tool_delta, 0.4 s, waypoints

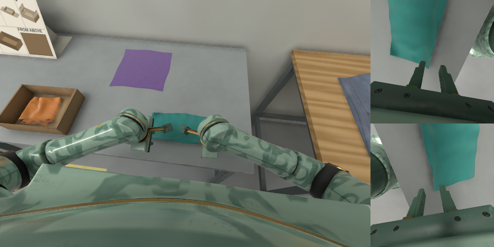R 80 555 199, 2 97 23, 9 -23 97, 31. L -130 556 223, 4 97 25, -10 25 -96, 31. Base. Head 7 63. Camera 1400, 0 89 45, 100 0 0

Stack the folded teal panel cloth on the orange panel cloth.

R500502495501500518504 L500479497494501517504
